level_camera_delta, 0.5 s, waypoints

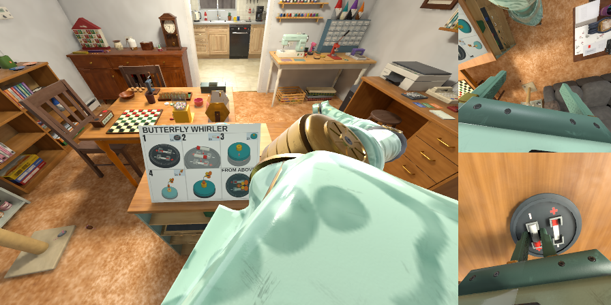R 384 542 554, 2 100 -1, -27 1 96, 23. L -312 5 -168, -11 99 6, -45 0 -89, 110. Base. Head -63 46. Camera 574, 0 72 70, 100 0 0

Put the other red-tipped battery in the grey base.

R498457501500500500500 L500500500 B500500500
